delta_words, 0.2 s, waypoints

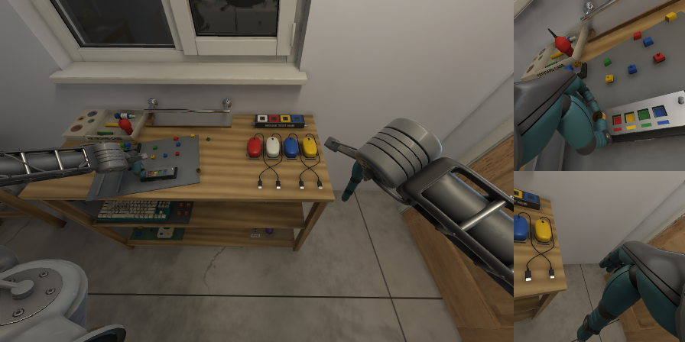R 244 390 267, 0 100 0, 65 0 76, 96, tips 15 -12 123, 21 106 124, 4 106 125, -13 107 122. L -444 598 450, 1 100 -1, 45 -1 -89, 5, tips 20 -32 107, 18 -60 108, 7 -45 62, -10 -42 56. Camera 626, 0 80 61, 100 0 0

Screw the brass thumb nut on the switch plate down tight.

R right 1 tipaway 0 L down 2 cw 16 close 5t498481489i504519487m500500500r499499499
